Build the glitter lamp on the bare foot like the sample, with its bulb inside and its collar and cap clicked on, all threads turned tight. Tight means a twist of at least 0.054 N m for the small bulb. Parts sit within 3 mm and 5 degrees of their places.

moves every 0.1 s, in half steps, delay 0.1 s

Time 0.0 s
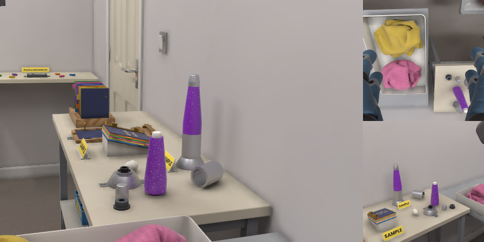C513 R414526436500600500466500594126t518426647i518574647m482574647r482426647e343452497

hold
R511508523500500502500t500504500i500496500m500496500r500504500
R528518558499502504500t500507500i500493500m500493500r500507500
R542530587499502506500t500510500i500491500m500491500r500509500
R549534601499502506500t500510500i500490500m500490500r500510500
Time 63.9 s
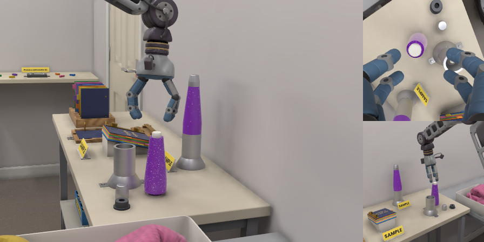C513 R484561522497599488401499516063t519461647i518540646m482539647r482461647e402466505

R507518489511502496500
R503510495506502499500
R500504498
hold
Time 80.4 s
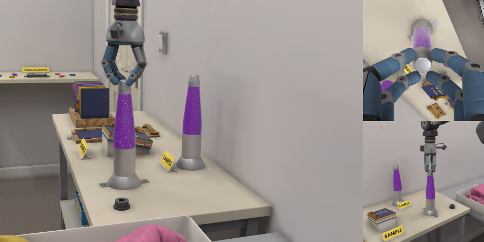C513 R464541535499600502402498518018t520483645i518517645m482511644r482488644e379456501

R447438480t500492501i500509500m500512501r500489501
R432446475i500505500m500507501
R434456475r500497500
R451468481
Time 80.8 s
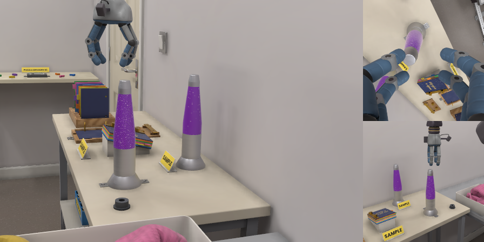C513 R454527531499600502402499518048t519467646i518532646m482531646r482469647e368453497

R474484490
R491494496
hold
hold
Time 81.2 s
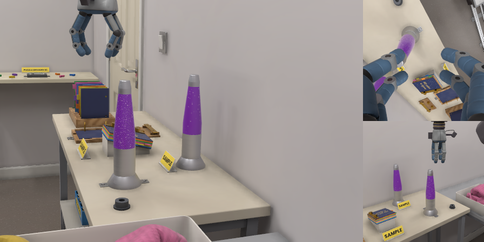C513 R448523528499600502402499518049t519467647i518533646m482532647r482467647e361452494

hold
hold
hold
hold
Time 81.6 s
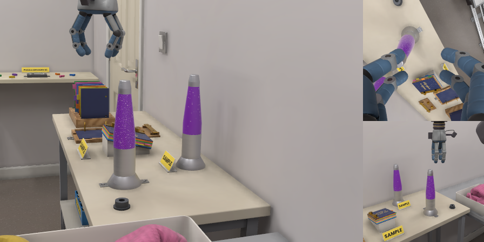C513 R448523528499600502402498518049t519467647i518533646m482532647r482467647e361452494

hold
hold
hold
hold
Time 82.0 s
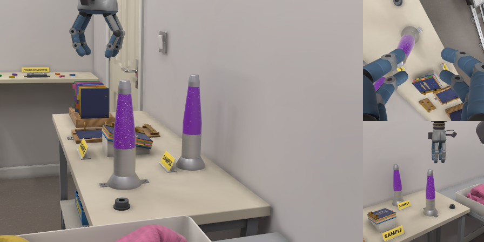C513 R448523528499600502402498518049t519467647i518533646m482532647r482467647e361452494

done
